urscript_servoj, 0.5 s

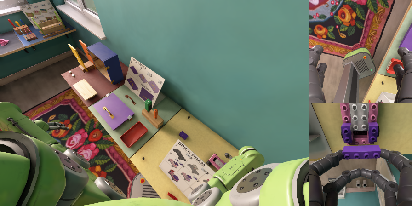R joints 54 -19 20 90 132 107 137, 209 -474 104, -17 -17 -97, 71 -70 0, 56, tips 18 -34 146, 18 38 146, -18 5 139, -18 -4 139. L joints 62 -23 86 47 56 -143 148, 269 551 328, 0 0 -100, 90 -44 0, 126, tips 18 74 147, 18 -74 147, -18 -74 147, -18 74 147. Torso joints 835. Base. Camera 103 6 955, 56 4 -82, 8 -100 0
servoj([0.9386, -0.3354, 0.3550, 1.5630, 2.3033, 1.8702, 2.3877]) # right
rq_move(141) # right
set_thumb([0.018, -0.034, 0.146]) # right
set_index([0.018, 0.038, 0.146]) # right
set_middle([-0.018, 0.005, 0.139]) # right
set_ring([-0.018, -0.004, 0.139]) # right
servoj([1.0813, -0.3958, 1.4988, 0.8232, 0.9827, -2.4966, 2.5863]) # left
rq_move(0) # left
set_thumb([0.018, 0.074, 0.147]) # left
set_index([0.018, -0.074, 0.147]) # left
set_middle([-0.018, -0.074, 0.147]) # left
set_ring([-0.018, 0.074, 0.147]) # left
set_torso([0.835])
set_base([0.000, 0.000, 0.0000])

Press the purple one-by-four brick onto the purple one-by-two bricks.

servoj([0.9555, -0.3061, 0.3104, 1.5151, 2.3481, 1.7857, 2.4313]) # right
rq_move(171) # right
set_thumb([0.018, 0.007, 0.129]) # right
set_index([0.018, -0.019, 0.119]) # right
set_middle([-0.018, -0.019, 0.123]) # right
set_ring([-0.018, 0.019, 0.124]) # right
